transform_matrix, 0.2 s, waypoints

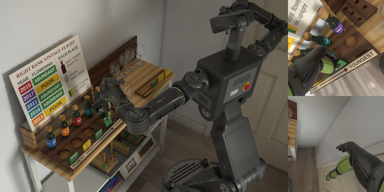R 364 -330 331, 0 0 -100, 96 -27 0, 96, tips 15 -12 123, 21 106 124, 4 106 125, -13 107 122, -28 104 102. L 315 505 80, -39 -2 -92, -87 -32 38, 1, tips 16 -38 124, 24 -55 125, 7 -54 125, -10 -43 56, -22 -42 51. Base. Camera -748 1101 1256, 60 -47 -65, -59 -81 4
right matrix: 0.270 0.963 0.002 0.364 0.963 -0.270 0.000 -0.330 0.000 0.002 -1.000 0.331; gripper: 0.096; thumb: 0.015 -0.012 0.123; index: 0.021 0.106 0.124; middle: 0.004 0.106 0.125; ring: -0.013 0.107 0.122; little: -0.028 0.104 0.102
left matrix: 0.303 -0.869 -0.391 0.315 -0.947 -0.322 -0.017 0.505 -0.111 0.376 -0.920 0.080; gripper: 0.001; thumb: 0.016 -0.038 0.124; index: 0.024 -0.055 0.125; middle: 0.007 -0.054 0.125; ring: -0.010 -0.043 0.056; little: -0.022 -0.042 0.051
base: 0.000 0.000 0.000

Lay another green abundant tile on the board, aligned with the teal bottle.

right matrix: 0.270 0.963 0.001 0.364 0.963 -0.270 0.000 -0.330 0.000 0.001 -1.000 0.331
left matrix: 0.244 -0.896 -0.371 0.314 -0.963 -0.271 0.019 0.502 -0.117 0.353 -0.928 0.076; gripper: 0.000; thumb: 0.016 -0.054 0.119; index: 0.022 -0.049 0.122; middle: 0.006 -0.045 0.120; ring: -0.010 -0.042 0.056
